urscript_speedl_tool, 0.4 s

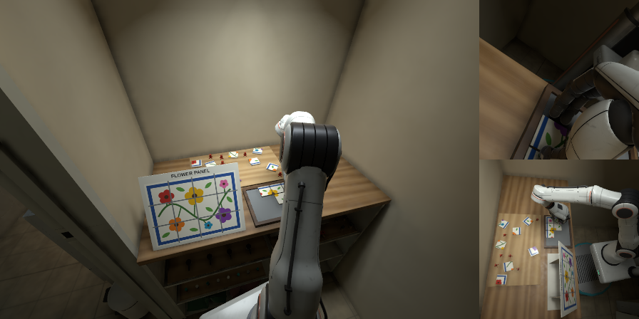R 249 614 540, 0 100 0, 22 0 -98, 47, tips 21 32 176, 33 100 178, 9 100 178, -14 57 94, -31 56 84. Base. Camera 1517, 0 62 78, 100 0 0

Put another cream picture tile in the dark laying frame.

speedl(in_tool([0.001, 0.000, -0.040, 0.00, 0.00, -0.11]), a=5)
rq_move(167)
set_thumb([0.000, 0.000, 0.000])
set_index([0.000, 0.000, 0.000])
set_middle([0.000, 0.000, 0.000])
set_ring([0.000, 0.000, 0.000])
set_little([0.000, 0.000, 0.000])
set_base([0.000, 0.000, 0.000])
